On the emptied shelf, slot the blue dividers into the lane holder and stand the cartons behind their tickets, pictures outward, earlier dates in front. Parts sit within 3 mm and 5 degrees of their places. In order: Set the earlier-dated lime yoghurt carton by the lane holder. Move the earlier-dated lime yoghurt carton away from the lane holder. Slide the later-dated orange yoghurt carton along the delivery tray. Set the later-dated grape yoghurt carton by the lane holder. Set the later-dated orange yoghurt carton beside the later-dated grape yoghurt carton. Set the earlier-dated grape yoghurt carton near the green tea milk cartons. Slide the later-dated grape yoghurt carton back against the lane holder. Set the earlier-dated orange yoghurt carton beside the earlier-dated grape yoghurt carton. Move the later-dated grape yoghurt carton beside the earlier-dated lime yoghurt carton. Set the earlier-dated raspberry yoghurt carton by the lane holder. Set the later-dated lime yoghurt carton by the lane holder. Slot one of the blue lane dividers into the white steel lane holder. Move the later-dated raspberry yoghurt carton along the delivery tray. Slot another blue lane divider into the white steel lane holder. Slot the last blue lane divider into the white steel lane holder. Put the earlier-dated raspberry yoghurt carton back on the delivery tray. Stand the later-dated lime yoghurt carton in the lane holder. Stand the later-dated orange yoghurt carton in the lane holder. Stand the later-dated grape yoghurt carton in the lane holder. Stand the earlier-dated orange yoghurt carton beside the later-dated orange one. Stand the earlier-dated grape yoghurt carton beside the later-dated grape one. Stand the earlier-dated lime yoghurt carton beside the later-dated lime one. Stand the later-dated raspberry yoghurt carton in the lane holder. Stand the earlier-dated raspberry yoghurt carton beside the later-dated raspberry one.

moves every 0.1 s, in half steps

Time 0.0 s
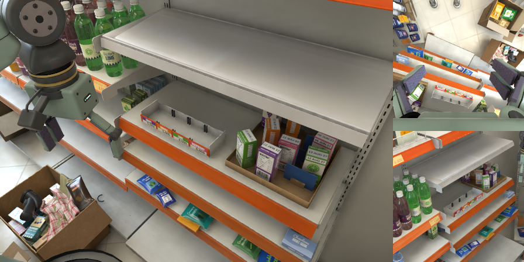C542 R443592343500600500404500526120e385559281

hold
Re496510507
Re493524519
hold
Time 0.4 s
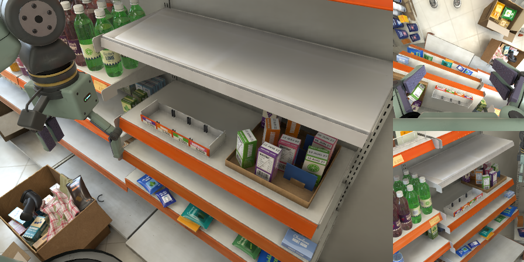C542 R443592343500600500404500527120e384561282

Re497514512
hold
hold
hold
B507502501
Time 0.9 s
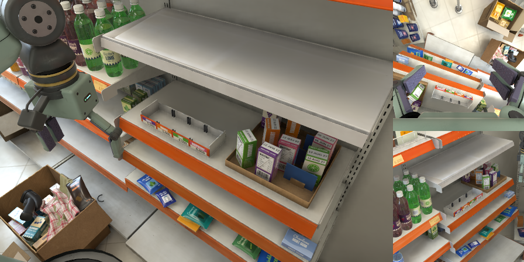C542 R443592343500600500404500526120e383563284

B520506504
B536510507
B548514509
B552515510
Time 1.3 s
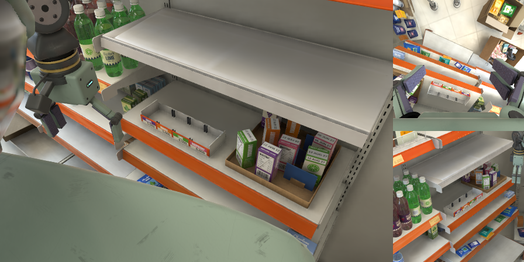C542 R441592356500600500403500525120e382563295

B549514510
B539511508
B522506504
hold
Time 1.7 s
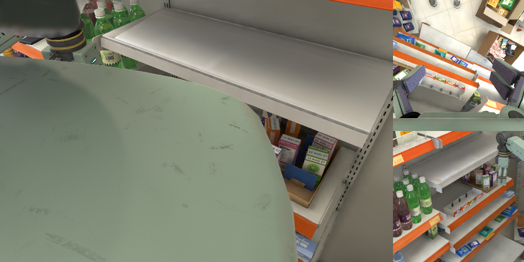C542 R438593373500600499403500523120e380563311

hold
hold
hold
hold
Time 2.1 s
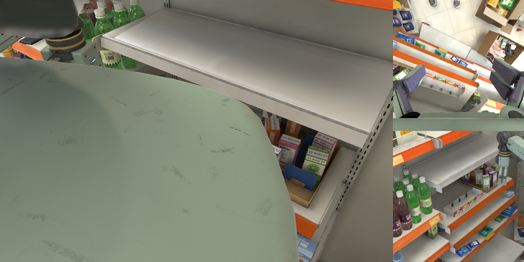C542 R438592372500600500403500523120e380563310

hold
hold
R500504500
R500510500e500510500
R500520500e500520500
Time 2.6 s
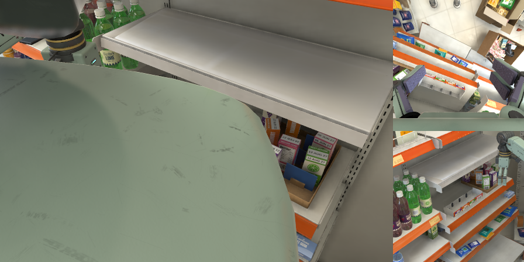C542 R438593372500600500403500523120e380564310

R500528500e500528500
R500534500e500534500
R500540500e500540500
R500548500e500546500
